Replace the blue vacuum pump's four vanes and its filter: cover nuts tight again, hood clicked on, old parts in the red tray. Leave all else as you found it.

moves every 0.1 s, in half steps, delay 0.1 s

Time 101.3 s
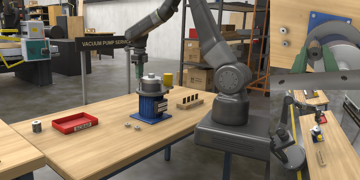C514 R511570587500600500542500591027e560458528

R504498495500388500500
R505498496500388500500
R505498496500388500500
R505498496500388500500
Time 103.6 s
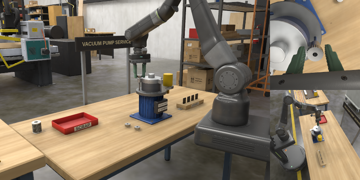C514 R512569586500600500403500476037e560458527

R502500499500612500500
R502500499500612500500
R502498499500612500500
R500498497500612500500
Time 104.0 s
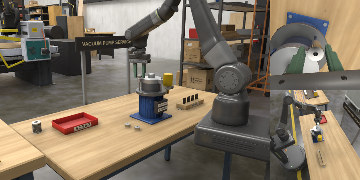C514 R512569586500600500417500556037e560458528

R500498497500610500500
R502498499500610500500
R502498499500612500500
R502500499500612500500
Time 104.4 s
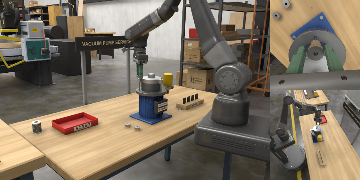C514 R512569586500600500486500599037e560458528

R502500499500612500500
R502498499500612500500
R502498499500612500500
R500498497500612500500
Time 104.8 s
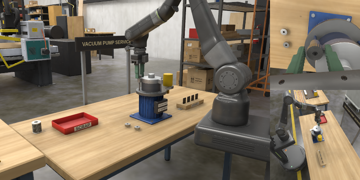C514 R512569586500600500564500577037e560458528

R500498497500612500500
R502498499500610500500
R502498499500610500500
R502500499500612500500
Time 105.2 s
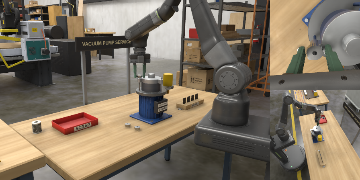C514 R512569586500600500600500504037e560458527

R502500499500612500500
R502498499500612500500
R502498499500612500500
R502498499500604500482
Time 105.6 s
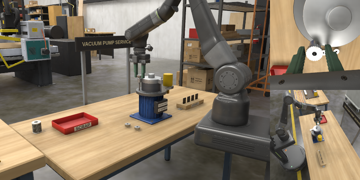C514 R512569586500600500570500428037e560458528

R502498499500564500500
R502498499501512502500
R500500497501454502500
R502498496500412500500
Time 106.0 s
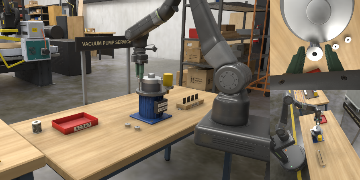C514 R512569587499600500544501410029e560458527

R502498496500392500500
R502498496500386500500
R502498496500386500500
R502498496500388500500
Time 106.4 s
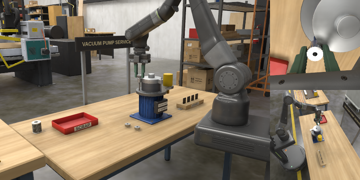C514 R512569587499600500595501468028e560458527

R504498495500388500500
R504498495500386500500
R504498495500386500500
R504498495500386500500
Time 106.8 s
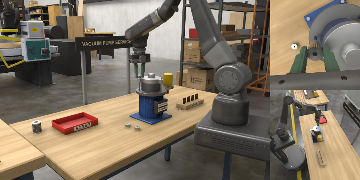C514 R512569587499600500588501548028e560458527

R502498496500388500500
R500498497502388499500
R500498497500388500500
R500498497500388500500
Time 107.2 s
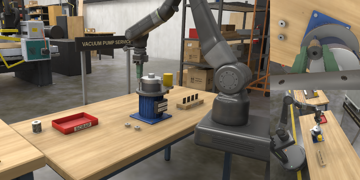C514 R512569587500600500523500597027e560458527

R502498496500388500500
R502498496500388500500
R502498496500388500500
R502498496500388500500
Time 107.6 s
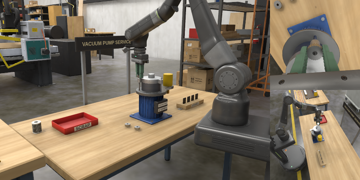C514 R512569587500600500443500582027e560458528

R501498494500388500500
R501498494500388500500
R502498493500388500500
R504498495500390500500
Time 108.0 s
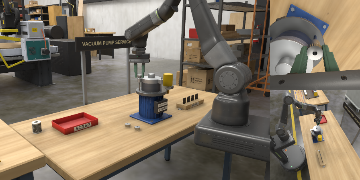C514 R512569587500600500401500513027e560458528

R504498495500390500500
R504498495500396500510
R504498495500434500500
R504498495500476500500
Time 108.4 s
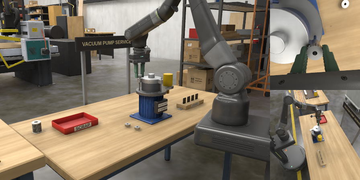C514 R511569587500600500420500440027e560458527

hold
hold
hold
hold
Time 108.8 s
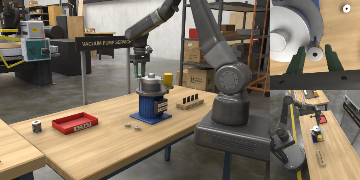C514 R512569586500600500422500437037e560458527

hold
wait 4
R503500500
hold
R502498499
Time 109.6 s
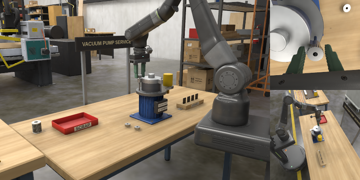C514 R512569587500600500422500437037e560458527

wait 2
R502498499500546500500
R502498499500592500500
R502500499500610500500
R502500499500612500500
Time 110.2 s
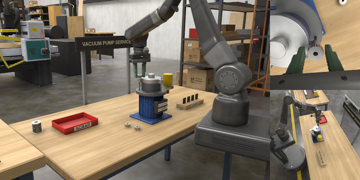C514 R512569587500600500406500466037e560458527

R502498499500612500500
R500498497500612500500
R500498497500612500500
R502500499500612500500
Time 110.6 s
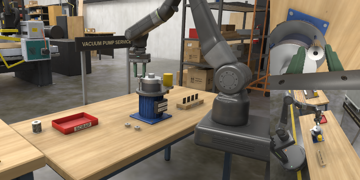C514 R512569587500600500412500547037e560458528

R502498499500612500500
R502498499500612500500
R500498497502610499500
R502500499502610499500
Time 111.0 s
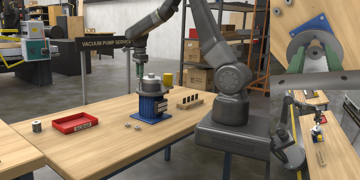C514 R512569587500600499476501597037e560458528

R502500499500612500500
R502498499500612500500
R502498499500612500500
R500498497500612500500
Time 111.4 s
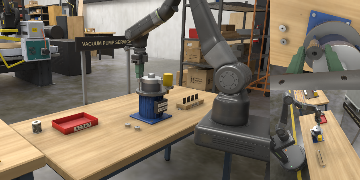C514 R512569587500600500556500583037e560458528

R502498499500612500500
R502498499501612502500
R502500499501612502500
R502498496500612500500
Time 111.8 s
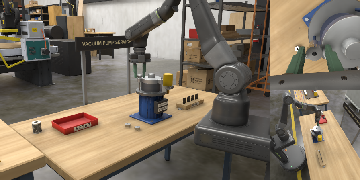C514 R512569587500600500599500514037e560458528

R500498497500610500500
R502498499500610500500
R502500499500612500500
R502500499500604500482
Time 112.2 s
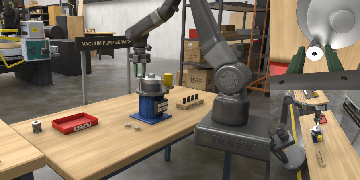C514 R512569586500600500577500436037e560458527

R502498499500564500500
R502498499500514500500
R503498498500454500500
R503498498500410500500
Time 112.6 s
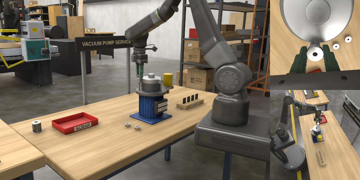C514 R512569587500600500539500408029e560458528

R502498496500392500500
R502498496500388500500
R502498496500386500500
R502498496500386500500
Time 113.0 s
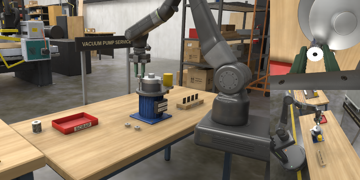C514 R512569587500600500591500458028e560458527

R502498496500386500500
R505498496500388500500
R505498496500388500500
R505498496500386500500
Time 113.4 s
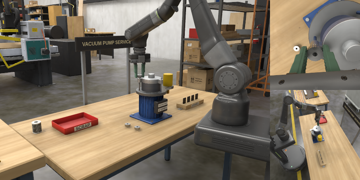C514 R512569587500600500592500539028e560458527

R505498496500386500500
R505498496499388498500
R505498496499388498500
R505498496499386498500
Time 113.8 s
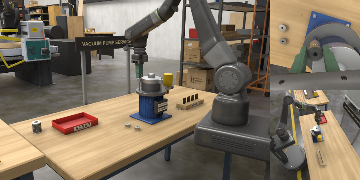C514 R511569587500600500533500594028e560458527

R506498498499386498500
R506498498499386498500
R506498498500388500500
R506498498500388500500
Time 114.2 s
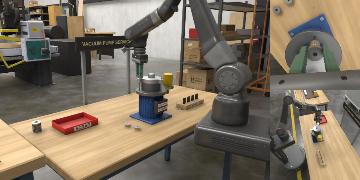C514 R511569586500600500452500588028e560458527

R506498498499386498500
R504498499500386497500
R504498499502388499500
R504498499500388500500
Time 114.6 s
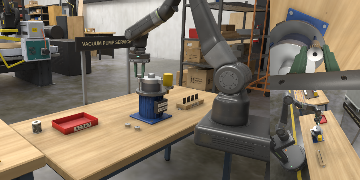C514 R512569586500600500403500524028e560458527

R504498499500388500500
R504498499500394500510
R503498500500432500508
hold
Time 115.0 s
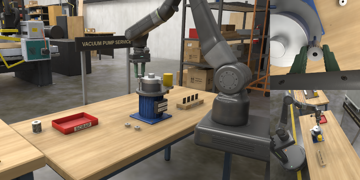C514 R512569586500600500416500446028e560458527

hold
hold
R502498499
hold
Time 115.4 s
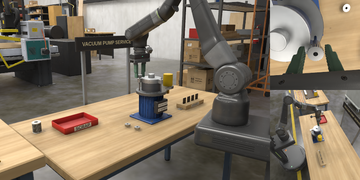C514 R512569587500600500422500437036e560458527

hold
R502498499500546500500
R502498499500592500500
R502498499502610499500
R500500497502610499500
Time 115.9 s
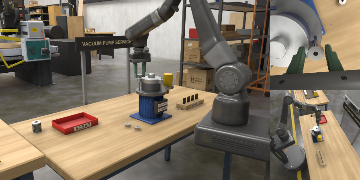C514 R512569587500600500406500466036e561458527

R500500497500612500500
R502498499500612500500
R502498499500612500500
R502498499500612500500
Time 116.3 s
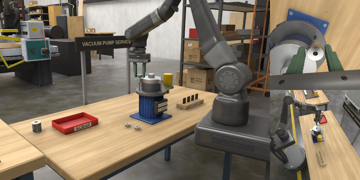C514 R512569587500600500412500547036e560458527

R502498499500612500500
R502498499500612500500
R500500497500612500500
R502500499500610500500
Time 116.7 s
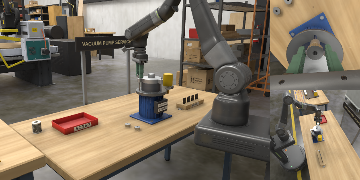C514 R512569587500600500476501597036e560458528

R502498499500610500500
R502498499500612500500
R500498497500612500500
R500498497500612500500
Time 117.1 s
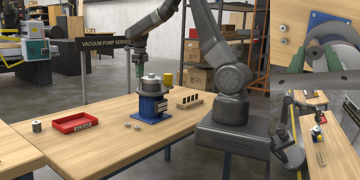C514 R512569587500600499556501583036e560458528

R502498499502612499500
R502500499502612499500
R502500499500612500500
R502498499501612502500
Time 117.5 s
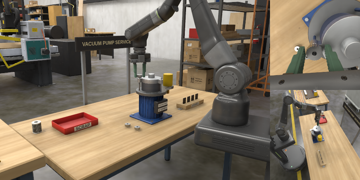C514 R512569587500600500599500514036e560458527

R502498499501610502500
R502498496500610500500
R502498499500612500500
R502498499500604500482
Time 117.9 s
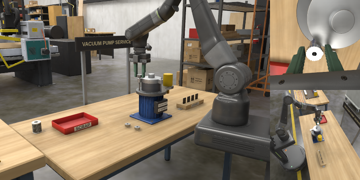C514 R512569586500600500577500436036e560457527

R502500499500564500500
R502500499500512500500
R502498499500454500500
R502496496500412500500
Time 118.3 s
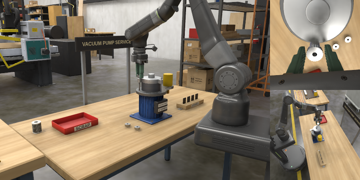C514 R512569587500600500540500408029e560458527

R502496496500392500500
R502496496500388500500
R502496496500388500500
R502496496498388501500
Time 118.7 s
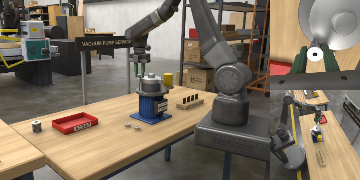C514 R512569587500600500591500459028e560458527

R504496495498388501500
R504494495500388500500
R505494496500388500500
R505494496500388500500
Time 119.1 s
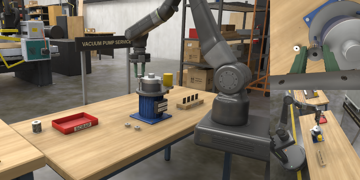C514 R511569587500600500592500539028e561457527

R505494496499388498500
R505494496499388498500
R505494496500388500500
R505492496500388500500
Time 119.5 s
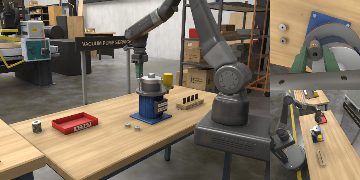C514 R511569587500600500533500595028e560458527

R506492498499388498500
R506492498499388498500
R506492498502388499500
R506492498502388499500
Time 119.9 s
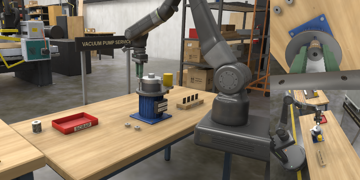C514 R511569586500600500452500588028e561458527

R504492499500388500500
R504492499500388500500
R504490499502388499500
R504490499502388499500
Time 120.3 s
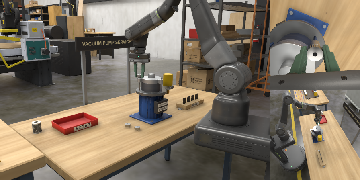C514 R512569586500600500403500524028e561457527

R503496500500388500500
R500500500500396500500
R500498500500436500500
R502498499500476500500
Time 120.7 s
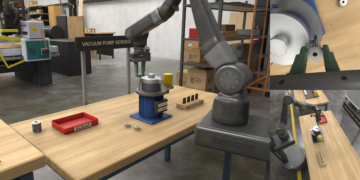C514 R512568587500600500416500445028e561457527

hold
hold
R502480493500504500500
R504466485500510500500
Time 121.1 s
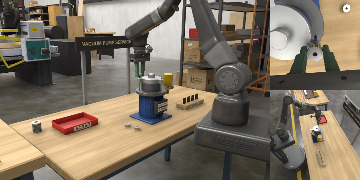C514 R512568587500600500423500437028e561457527

R511478457500526500500
R518504430500542500500
R520530413500560500500
R522550409500574500500
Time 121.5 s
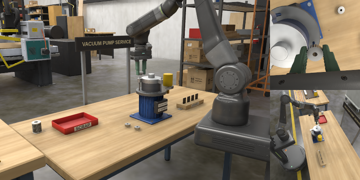C514 R514565578500600500412500452028e565454521

R522564412500584500500
R521572417500588500500
R519580424500592500500
R517586433500594500500
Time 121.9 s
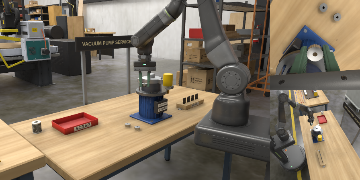C514 R518578559500600500401500510028e564452515

R514592442500594500500
R514596448498592501500
R511602457498588501500
R509604468500582500500
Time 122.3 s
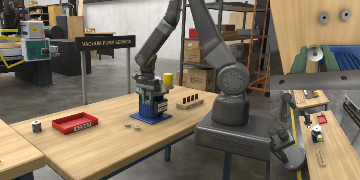C514 R521598546500600500430501572028e552458515

R507598480500568500500
R505588486501554502500
R502564493501534502500
R503542498500518500500
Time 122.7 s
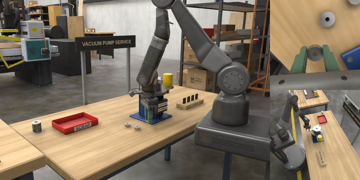C514 R522620541500600500475500597028e534472519

R503530500
R502526499500502500518
R500514500
hold
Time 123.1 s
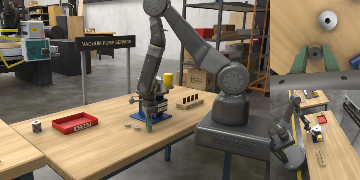C514 R522628541500600500483500599028e528479522

hold
hold
hold
hold
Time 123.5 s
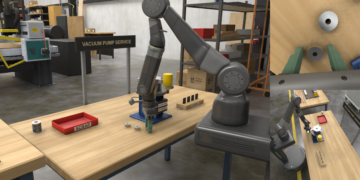C514 R522628541500600500483500599046e528479522

hold
R502474499
R502448499
R503424500500498500500
R504408505500498500510
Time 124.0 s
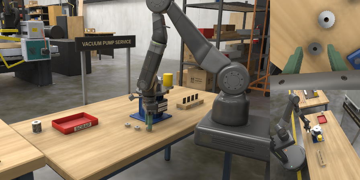C514 R522621541500600500483500599046e532475520

R503396510500498500500
R505392516500498500500
R505390524500498500500
R505392531500498500500
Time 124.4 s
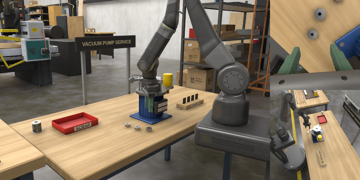C514 R523599544500600500481500598056e550459515

R505396541500496500500
R507402550
R508408561499498498500
R509416570500496500500
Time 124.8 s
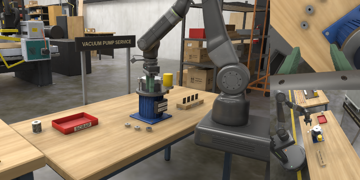C514 R524576553500600500479500598056e568450511

R512426580
R514438589502498499500
R514456599
R513474602500498500500
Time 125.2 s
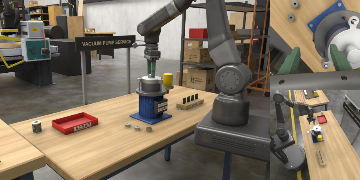C514 R527561572500600500477500597056e575448514

R512500593500498500500
R510520574502498499500
R505532541502498499500
R504534512
